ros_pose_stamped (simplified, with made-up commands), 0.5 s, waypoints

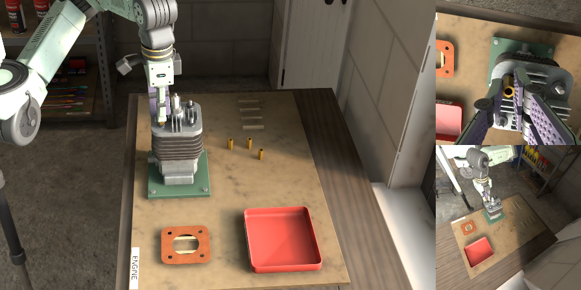R 558 4 235, 0 -1 -100, -16 99 -1, 12. Base. Camera 593 -1036 1005, 7 76 -64, 100 -7 2
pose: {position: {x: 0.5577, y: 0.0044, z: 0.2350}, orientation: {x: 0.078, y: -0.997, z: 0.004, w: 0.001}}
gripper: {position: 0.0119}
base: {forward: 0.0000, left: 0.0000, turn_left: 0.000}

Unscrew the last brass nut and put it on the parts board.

pose: {position: {x: 0.5579, y: 0.0046, z: 0.2363}, orientation: {x: 0.580, y: -0.815, z: 0.000, w: 0.000}}
gripper: {position: 0.0000}
base: {forward: 0.0001, left: 0.0001, turn_left: 0.000}
